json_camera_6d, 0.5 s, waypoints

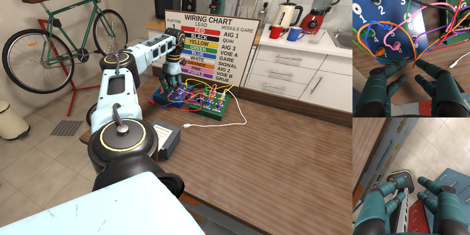R 430 387 85, 0 72 69, 18 68 -71, 25, tips 19 -20 131, 19 20 131, -19 20 131, -19 -20 131. L -31 -139 766, -11 79 60, 70 49 -52, 16, tips 19 16 131, 19 -16 131, -19 -16 131, -19 16 131. Base. Head 66 44. Camera 534, 0 -72 -69
{"right": {"position": [0.430, 0.387, 0.085], "rotation": [0.983, -0.127, 0.132, 0.183, 0.678, -0.712], "gripper": 0.025, "thumb": [0.019, -0.020, 0.131], "index": [0.019, 0.020, 0.131], "middle": [-0.019, 0.020, 0.131], "ring": [-0.019, -0.020, 0.131]}, "left": {"position": [-0.031, -0.139, 0.766], "rotation": [0.705, -0.367, 0.606, 0.700, 0.493, -0.516], "gripper": 0.016, "thumb": [0.019, 0.016, 0.131], "index": [0.019, -0.016, 0.131], "middle": [-0.019, -0.016, 0.131], "ring": [-0.019, 0.016, 0.131]}, "base": [0.000, 0.000, 0.000], "head": [1.156, 0.760]}

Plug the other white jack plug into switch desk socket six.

{"right": {"position": [0.430, 0.387, 0.085], "rotation": [0.983, -0.127, 0.132, 0.183, 0.678, -0.712], "gripper": 0.025, "thumb": [0.019, -0.021, 0.131], "index": [0.019, 0.021, 0.130], "middle": [-0.019, 0.021, 0.131], "ring": [-0.019, -0.021, 0.131]}, "left": {"position": [0.000, -0.111, 0.769], "rotation": [0.391, -0.513, 0.764, 0.918, 0.275, -0.285], "gripper": 0.015, "thumb": [0.019, 0.016, 0.131], "index": [0.019, -0.016, 0.131], "middle": [-0.019, -0.016, 0.131], "ring": [-0.019, 0.016, 0.131]}, "base": [0.000, 0.000, 0.000], "head": [1.154, 0.760]}
